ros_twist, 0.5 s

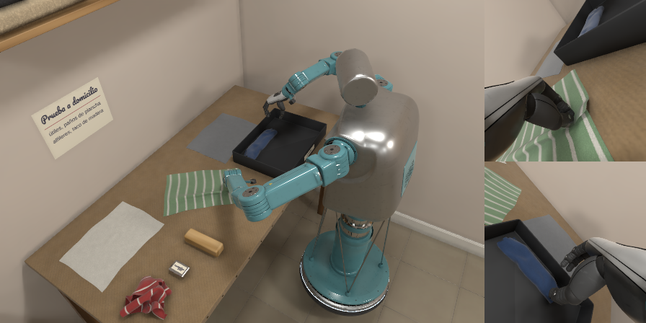R 504 -118 983, 0 0 -100, 99 17 0, 47, tips 15 16 124, 21 77 125, 4 78 125. L 514 257 815, 8 -6 -100, -76 65 -9, 0, tips 13 -42 124, 19 -50 125, 5 -48 124. Base. Camera -192 1134 2006, 43 -60 -68, -84 -54 -6

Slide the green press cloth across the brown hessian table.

right_twist: {linear: {x: 0.000, y: 0.000, z: 0.000}, angular: {x: 0.00, y: 0.00, z: 0.00}}
right_gripper: {position: 0.046}
right_thumb: {thumb_x: 0.000, thumb_y: 0.000, thumb_z: 0.000}
right_index: {index_x: 0.000, index_y: 0.000, index_z: 0.000}
right_middle: {middle_x: 0.000, middle_y: 0.000, middle_z: 0.000}
left_twist: {linear: {x: -0.100, y: 0.035, z: 0.002}, angular: {x: -0.01, y: 0.01, z: -0.34}}
left_gripper: {position: 0.000}
left_thumb: {thumb_x: 0.000, thumb_y: 0.000, thumb_z: 0.000}
left_index: {index_x: 0.000, index_y: 0.000, index_z: 0.000}
left_middle: {middle_x: 0.000, middle_y: 0.000, middle_z: 0.000}
cmd_vel: {linear: {x: 0.000, y: 0.000}, angular: {z: 0.000}}
